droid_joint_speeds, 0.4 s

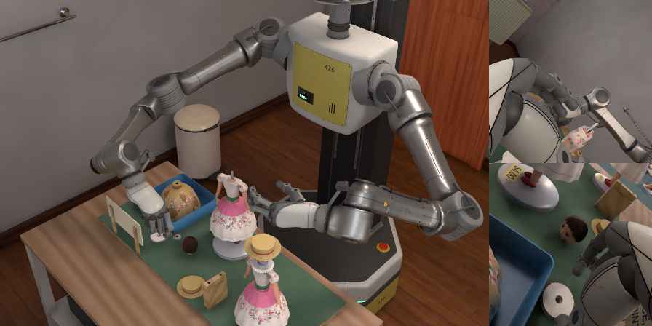R joints 69 31 -57 47 -74 71 112, 729 -57 38, 0 0 -100, 5 100 0, 33, tips 14 17 124, 16 85 125, 7 47 80, -11 43 71. L joints 26 58 -4 110 125 -51 41, 591 220 262, -29 -95 -7, -96 29 0, 58, tips 13 -14 134, 26 -88 135, 7 -88 136, -11 -44 71. Torso joints 521. Base. Camera 1463 1016 1239, -56 -56 -61, -70 71 -1

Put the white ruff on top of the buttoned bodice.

[-0.06, 0.00, 0.02, 0.01, 0.01, -0.07, -0.04, 0.69, 0.000, 0.000, 0.000, 0.000, 0.000, 0.000, 0.000, 0.000, 0.000, 0.000, 0.000, 0.000, 0.00, 0.00, 0.00, 0.00, 0.00, 0.00, 0.00, 0.44, 0.000, 0.000, 0.000, 0.000, 0.000, 0.000, 0.000, 0.000, 0.000, 0.000, 0.000, 0.000, 0.000, 0.000, 0.000, 0.000]
